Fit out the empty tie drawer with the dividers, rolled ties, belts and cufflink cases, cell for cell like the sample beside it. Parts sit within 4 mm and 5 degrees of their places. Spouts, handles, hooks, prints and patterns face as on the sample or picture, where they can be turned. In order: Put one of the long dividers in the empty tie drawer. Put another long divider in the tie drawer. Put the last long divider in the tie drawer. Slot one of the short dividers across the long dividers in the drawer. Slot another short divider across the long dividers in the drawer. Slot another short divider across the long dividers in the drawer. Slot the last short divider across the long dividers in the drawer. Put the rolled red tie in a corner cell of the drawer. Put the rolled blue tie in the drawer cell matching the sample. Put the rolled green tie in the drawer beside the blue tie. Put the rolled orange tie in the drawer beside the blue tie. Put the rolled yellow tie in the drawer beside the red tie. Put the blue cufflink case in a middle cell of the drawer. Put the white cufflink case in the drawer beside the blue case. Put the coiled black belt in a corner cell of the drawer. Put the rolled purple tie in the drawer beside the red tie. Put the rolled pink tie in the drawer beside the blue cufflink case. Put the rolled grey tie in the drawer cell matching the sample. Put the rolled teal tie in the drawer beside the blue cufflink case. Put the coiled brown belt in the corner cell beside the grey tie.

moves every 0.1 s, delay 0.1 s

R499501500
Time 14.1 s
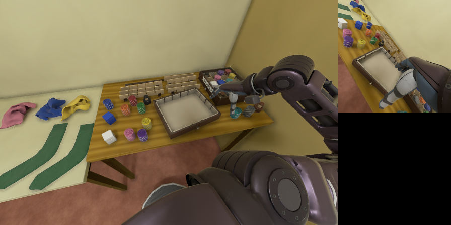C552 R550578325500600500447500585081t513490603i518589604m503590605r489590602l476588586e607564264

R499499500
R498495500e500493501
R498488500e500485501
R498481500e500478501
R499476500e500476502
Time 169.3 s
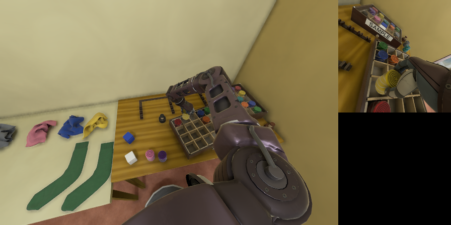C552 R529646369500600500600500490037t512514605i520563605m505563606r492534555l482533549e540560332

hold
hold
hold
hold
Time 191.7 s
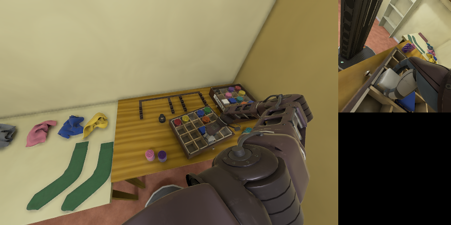C552 R563661331500600498409499458045t513510604i520567606m506567605r492536547l482535543e589566305

R499504500t500499500i500501500m500501500
Rt500497500i500503500m500503500
Rt500495500i500505500m500505500
Rm500505500
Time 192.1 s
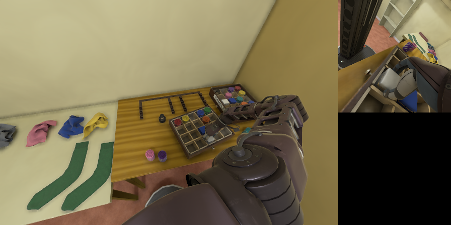C552 R563663331500600498409499458047t513508604i520568605m506568605r492536547l482535543e588568306

Rt500495500i500504500m500505500
R499503499m500506500
R500499499t499495500m500506501
R499493499t499495500m500507501
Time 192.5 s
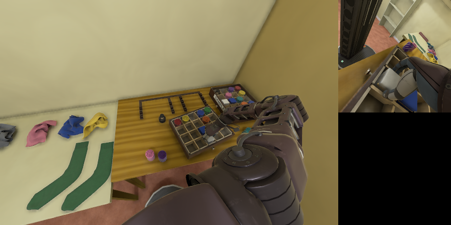C552 R563663331500600498409499458052t513506604i520573605m506569604r492536547l482535543e588568306

R497483500501500500500t499500500
R494475502502501500500t500502500m500501500r500499503l500500502
R486476507501504500500t500506500i500495500m500495500r500498509l500498507
R476485514500507500500t500506500r500498508
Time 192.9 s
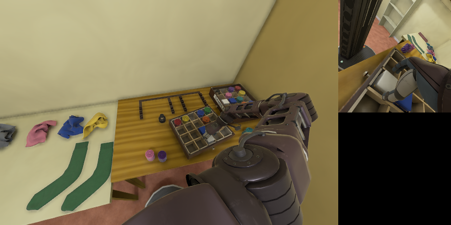C552 R562657331500600499409500458059t512503604i520573605m506575606r492536548l482535543e591563304

R463494521500511500500t500505500i500495500m500495500
R451499528500514500500t500501500i500499500m500499500
R443501532500516500500t500508500i499496500m499496499r500500499
R441502534500517500500t500503500i500499500m500497500r499500500
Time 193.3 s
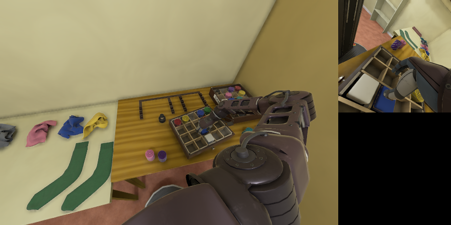C552 R550653339500600500404500471048t513509604i520568605m506570606r492534555l482533550e589564306

R439501535501518501500t501510499i500495499m500494499r500500499l501500499e475512520
R440501534501518501500t500499500i500501500m500499500r500500501l501500500e471510522
R440501534501518500500m500501500e467509523
R439502534500518500500e462509524
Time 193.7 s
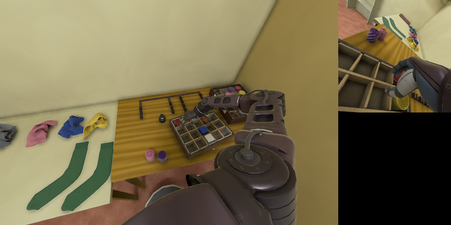C552 R527653352500600500400500493036t513516604i520565605m505565605r492534555l482533549e579570314

R440501534500518500500
R441501534501517500500
R445501531501516500500
R452501526501514500500
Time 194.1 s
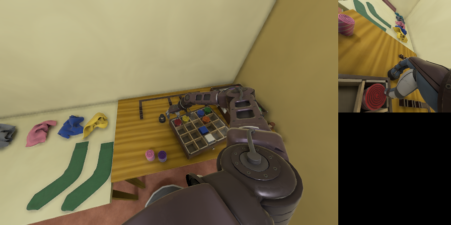C552 R503653366500600499402500517042t513512604i520567605m505567605r492534556l482533550e562573323

R463501520501512500500
R474501515501508500500
R485501509500505500500
hold
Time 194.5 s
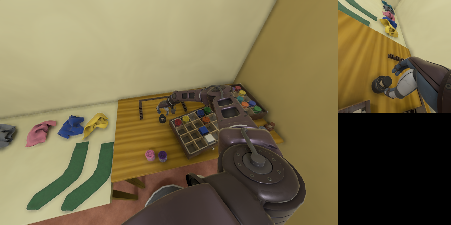C552 R488654374500600500406500533042t513512604i520567605m505567605r492534556l482533550e548575327

R498500500
hold
hold
hold
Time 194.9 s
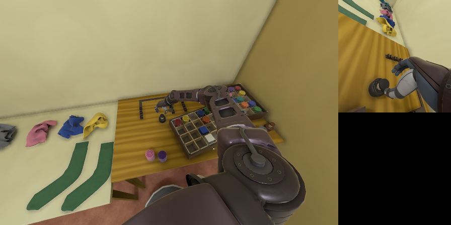C552 R486653376499600499406500535042t513512604i520567605m505567605r492534556l482533550e546576328

R500507498
R501513498501499499500e496503499
R501519498
R500521499t500506500i500494500m500494500
R500520499t500502500i500499500m500499500
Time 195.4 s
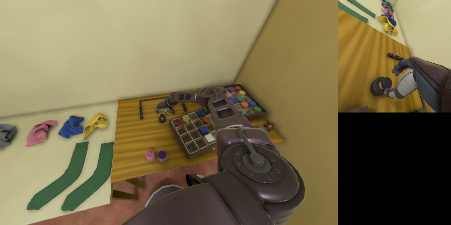C552 R487658375500600500406500534042t513512604i520567605m505567605r492534556l482533550e544578327

R500515499t500508499i500497499m500497499r500500499
Rt500504500i500495500m500495500
R500503499t500504500i500496500m500496500
Rt500503500i500496500m500496500
